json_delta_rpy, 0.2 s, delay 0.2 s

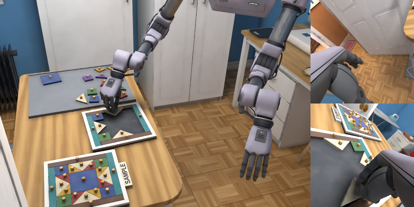R 418 -429 49, 1 1 -100, 99 -10 1, 5, tips 15 35 125, 21 54 125, 5 55 125, -12 41 61, -27 38 55. L 594 186 104, 0 0 -100, -100 0 0, 96, tips 15 12 123, 26 -105 124, 5 -106 125, -16 -106 122, -40 -102 103. Base. Camera 1466 193 894, -77 -31 -56, -38 92 1

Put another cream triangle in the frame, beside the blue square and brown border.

{"right": {"position": {"x": 0.4, "y": 1.1, "z": -3.2}, "rotation": {"roll": -0.2, "pitch": 0.8, "yaw": 2.3}, "grip": 0.00}}
